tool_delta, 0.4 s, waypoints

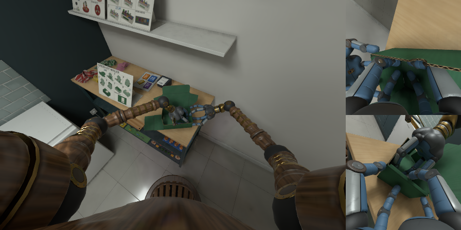R 164 790 535, -90 44 -3, -4 0 100, 148, tips 0 -74 177, 35 0 179, 0 94 180, -25 0 179. L 100 826 517, 59 81 -3, -60 41 -69, 34, tips 0 28 180, 25 0 179, 0 -26 179, -29 -1 180. Base. Head 5 55. Camera 858, 0 82 57, 100 0 0

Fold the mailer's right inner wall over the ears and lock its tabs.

R500502501500501500504t500487503i500500500m501491501r500500500 L491489501502498495509t500507503i500500500m501499500r503501499 B500500500 E499500
